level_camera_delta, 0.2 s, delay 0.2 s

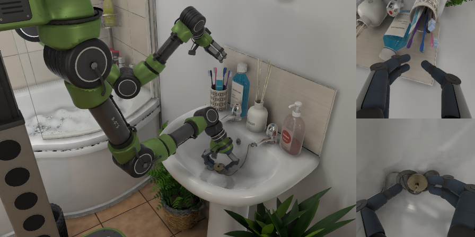R 151 846 1013, -3 100 3, -92 -4 39, 48, tips 0 -33 130, 12 32 131, -12 32 131. L 164 473 1280, 65 75 14, -41 18 89, 22, tips 0 20 146, 12 -19 146, -12 -19 147. Camera 1582, -1 52 86, 100 2 0

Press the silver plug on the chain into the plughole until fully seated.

R501507500500500500501t500500500i500500500m500501500 L500500500500500500501t500499499i500500500m500500500
